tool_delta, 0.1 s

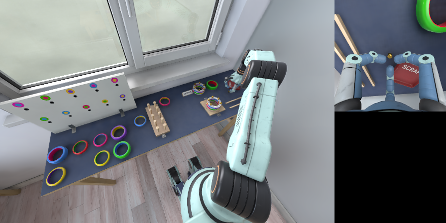R 481 613 615, -1 100 -1, 28 1 96, 21, tips 0 -18 132, 16 9 132, -16 9 132. Base. Camera 640, 0 83 56, 100 0 0

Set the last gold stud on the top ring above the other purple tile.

R500500504500500500501t500500500i500500500m500499500 B500500500
